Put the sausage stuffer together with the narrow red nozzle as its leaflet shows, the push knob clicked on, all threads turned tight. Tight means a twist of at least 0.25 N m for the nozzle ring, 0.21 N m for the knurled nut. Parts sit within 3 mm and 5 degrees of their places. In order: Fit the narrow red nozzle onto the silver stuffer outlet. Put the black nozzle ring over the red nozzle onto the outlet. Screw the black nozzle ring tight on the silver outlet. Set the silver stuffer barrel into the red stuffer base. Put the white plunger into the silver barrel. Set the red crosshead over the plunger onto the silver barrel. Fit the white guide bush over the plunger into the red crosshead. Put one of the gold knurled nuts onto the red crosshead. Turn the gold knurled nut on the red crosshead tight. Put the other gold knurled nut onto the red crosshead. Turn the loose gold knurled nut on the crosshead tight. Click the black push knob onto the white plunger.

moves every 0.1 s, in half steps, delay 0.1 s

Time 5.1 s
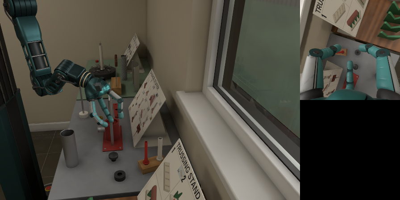C527 R465620441545583467413549503054t500465653i530518652m470518652e383613502

R564566532528522483500
R565568521526518485500
R561564512524514488500
R552558507521510490500
R537544504513506494500
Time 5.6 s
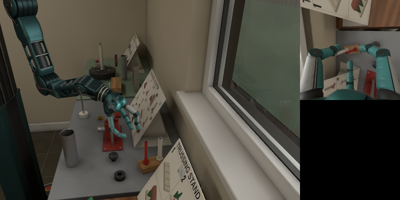C527 R480637449551583478423556532054t500465653i530518652m469518652e385613505

R523530502509504494500
R510514500
hold
hold
hold
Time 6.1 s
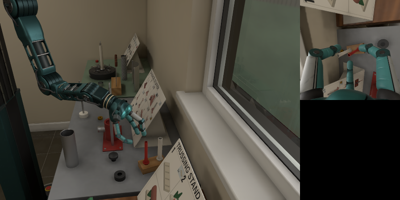C527 R486644450554583483426556538054t500465653i530518652m469518652e388612504

hold
R502502502502500502500t500506500i496498500m504498500
R507504505504498501500t500511500i491495500m509495500
R514510512509496503500t500504499i495497499m505497499
R517516517511492504500t500513495i483490493m517490493
R522520521515490506500t500503500i498499500m502499500
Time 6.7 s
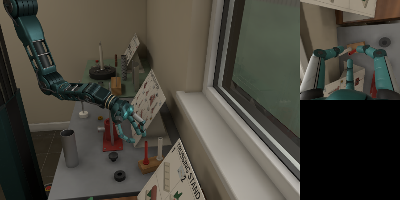C527 R488645451553584486425554539039t500473652i525514652m475514652e390612503

R526522522517490507500i500500502m500500502
R526528522517492507500t500503500i496498500m504498500
R524532520515492506500t500516492i480488489m520488489
R517540515511494504500t500498501i501501501m499501501
R510546510507496503500t500493503
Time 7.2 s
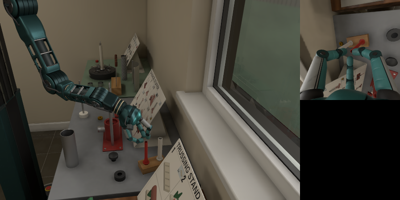C527 R494653457548587503419543540006t500486647i509505646m491505646e396608499

R505554505504498501500
R500560502
R500560498
R500554498
R500544500
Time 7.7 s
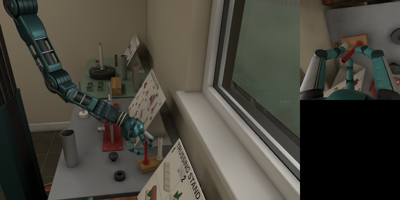C527 R495667458547588506418541540031t500476652i521512652m479512652e400606497

R498534500
R498522500
R500512500
R500504500
hold
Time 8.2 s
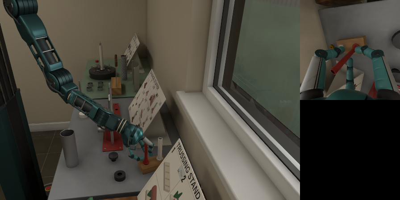C527 R495674458547588506418541540031t500476652i521512652m479512652e402605495

hold
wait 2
R500500502500498498500t500505500i496498500m504498500
hold
R500500502t500505500i496498500m504498500
Rt500505500i496498500m504498500
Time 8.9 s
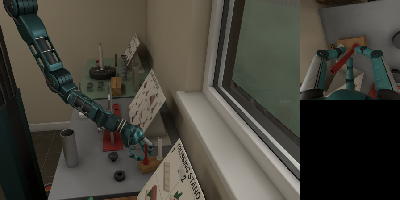C527 R495674458548587506418542539025t500479652i518511652m482511652e402605495

Rt500505500i496498500m504498500
Rt500505500i496498500m504498500
Rt500505500i496498500m504498500
Rt500505500i496498500m504498500
Rt500501500i498499500m502499500
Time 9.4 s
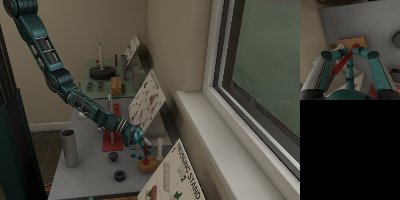C527 R495674458548587506418542539012t500487653i513508653m487508653e402605495

Rt500505497i493496496m507496496
Rt500510494i486492491m514492491
Rt500515491i481489487m519489487
Rt500514492
Rt500513493i483490489
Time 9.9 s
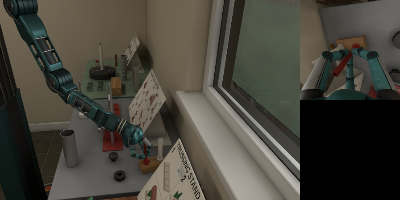C527 R495674458548587506418542539008t500489651i511506652m488507652e402605495

hold
R500498500
R500494500
R500488500
R500478500
R500468500
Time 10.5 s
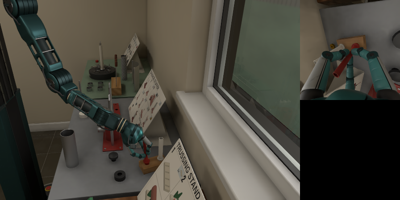C527 R495673458548587506418542539008t500489651i511506652m488507652e402605496

R500462500
R500462500
R500472502
R500484502
R500492500
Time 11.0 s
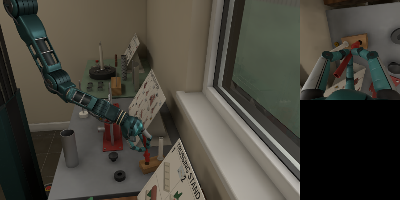C527 R495664458548587506418542539008t500489651i511506652m488507652e399607497

hold
hold
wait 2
R499490504496500499500
R498478511489498498500
R494462521481494497500
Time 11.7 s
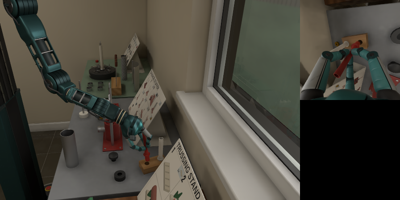C527 R495662458548587505418543539008t500489651i511506652m488507652e398607498

R491446530475490496500
R488430539467486496500
R488420547463482496500
R484416551463476498500t500511494i482491489m519490488
R483418554467472500500i482491489
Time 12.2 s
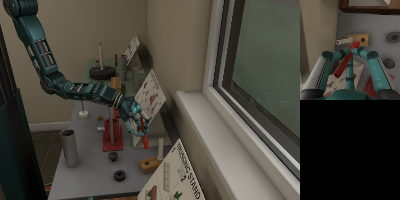C527 R493648466551585489417553519008t500490651i511506652m488507652e390612507

R483422556472466503500i482491489
R484426558474462504500i482492489
R484432560479458508500i482492489
R484438560481458509500i482492489
R484440558481456509500i482492489
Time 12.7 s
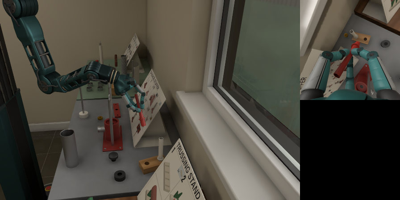C527 R488628481554583483416551480008t500489651i511506651m488507652e386614511

R484442558483456507500i482492489
R484440560483456507500i482492489
R484440558483456507500i482492489
R485444553485460507500i482492489
R488450547487466506500i482492489
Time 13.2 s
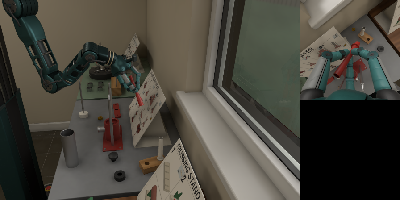C527 R483612496554584489428539442008t500489651i511506651m488507652e391612510

R494462534489476504500i482492489
R495474519492484501500i482492489
R498488511i482492489
Ri482492489
R500500500i482492489
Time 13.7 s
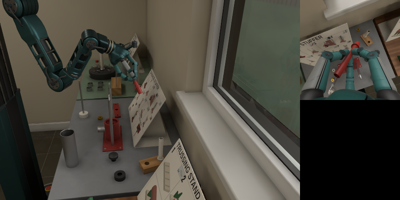C527 R481604503554584492440531426008t500489651i511506651m488507652e397610509

Ri482492489
Ri482492489
Ri482492489m519490487 B498500494
Ri482492489m519490487 B496500483
Ri482492489 B492500470
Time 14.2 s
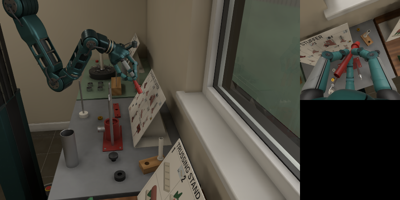C527 R481604503554584492440531426008t500489651i511506651m488507652e397610508

R497498496i482492489m519490488 B489500458
Ri482492489m519490488 B486501447
Ri482492489m519490488 B484501438
Ri482492489m519490488 B482501431
R498500501i482493489m519490488 B480501425
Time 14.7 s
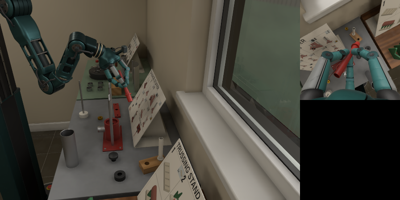C527 R471604481552584484429531437008t500489651i511506651m488507652e389610500

Ri482493489m519490488 B479502420
R497498499i482493489m519490488 B479502419
Ri482493489m519490488 B479502420
R500500500i482493489m519490488 B480502423
Ri482493489m519490488 B481501426
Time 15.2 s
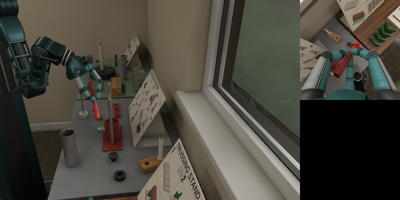C527 R445604449545584470414532460008t500489651i511506651m488507652e372610490

Ri482493489m519490488 B483501432
Ri482493489m519490488 B485501440
Ri482493489m519490488 B487501449
R501500501i482493489m519490488 B490501461
Ri482493489m519490488 B493501473
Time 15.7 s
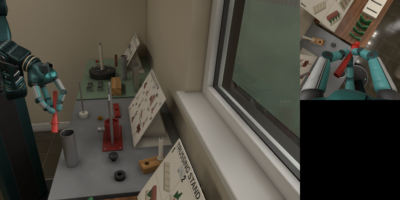C527 R417604429537584460407532481008t500489651i511506651m488507652e356610485

R504500501i482493490m519490488 B497500486
R506502502i481493490m519490488
Ri481493489m519490488
R503500500i481493489m519490488
Ri481493489m519490488
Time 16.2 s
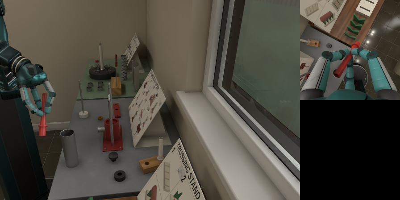C527 R412604426535584459406531485008t500489651i511506652m488507652e353610485

Ri481493489m519490488
Rt499511495i481493489m519490488
R500500500t499511495i481493489m519490488
Ri481493489m519490488
Rt499511494i481493489m519490488
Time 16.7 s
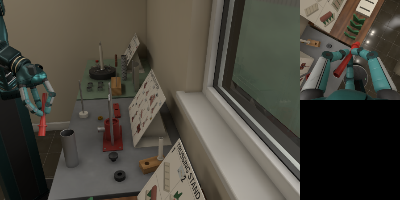C527 R411604425535584459406532485008t500489651i511506652m488507652e353610485

Rt499511494i481493489m519490488
R500500503t499511494i481493489m519490488
R502506507498494499500t499511494i481493489m519490488
R509514515494488498500t499511494i481493489m519490488
R517524526488478499500t499511494i481494489m519490488
